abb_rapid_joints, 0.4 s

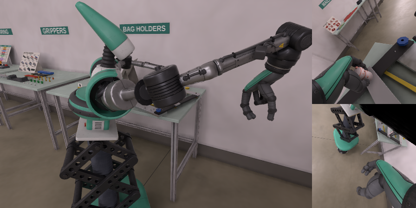R joints 141 61 -114 53 115 -115 -104, 472 -525 305, 7 -34 -94, -16 92 -35, 44, tips 15 17 124, 24 76 125, 6 77 126, -10 40 66, -22 39 60. L joints 112 66 -112 95 125 -54 -59, 521 249 62, 0 0 -100, -29 96 0, 22, tips 14 -29 124, 24 -66 125, 4 -64 125, -10 -43 56, -22 -42 51. Torso joints 195. Base. Camera 47 -897 545, 25 89 -38, 96 -28 -2
T_ROB_R: MoveAbsJ [141.1,61.3,-114.4,52.8,115.0,-115.3,-104.4], vmax, fine, tool0;
T_ROB_R: g_MoveTo 44.5;
T_ROB_R: Set_thumb [15.3,17.0,124.2];
T_ROB_R: Set_index [24.0,76.3,125.3];
T_ROB_R: Set_middle [5.9,76.7,125.6];
T_ROB_R: Set_ring [-9.9,40.3,66.3];
T_ROB_R: Set_little [-21.6,38.8,59.7];
T_ROB_L: MoveAbsJ [111.9,65.8,-112.3,95.0,125.2,-54.2,-59.0], vmax, fine, tool0;
T_ROB_L: g_MoveTo 21.8;
T_ROB_L: Set_thumb [14.5,-28.5,124.0];
T_ROB_L: Set_index [23.8,-66.3,125.2];
T_ROB_L: Set_middle [4.4,-64.3,125.0];
T_ROB_L: Set_ring [-10.1,-43.1,56.0];
T_ROB_L: Set_little [-21.7,-41.6,51.1];
Set_torso [195.1];
Set_base [0.0,0.0,0.0];

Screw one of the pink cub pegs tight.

T_ROB_R: MoveAbsJ [141.4,61.4,-114.4,52.8,114.9,-115.5,-104.4], vmax, fine, tool0;
T_ROB_L: MoveAbsJ [106.3,46.7,-108.1,70.1,134.5,-89.0,-108.3], vmax, fine, tool0;
T_ROB_L: g_MoveTo 7.3;
T_ROB_L: Set_thumb [19.3,-66.6,106.2];
T_ROB_L: Set_index [20.8,-45.3,117.2];
T_ROB_L: Set_middle [4.9,-46.3,116.8];
T_ROB_L: Set_ring [-10.2,-43.3,55.8];
T_ROB_L: Set_little [-21.0,-40.7,51.8];
Set_torso [194.0];
Set_base [-0.1,0.0,0.0];
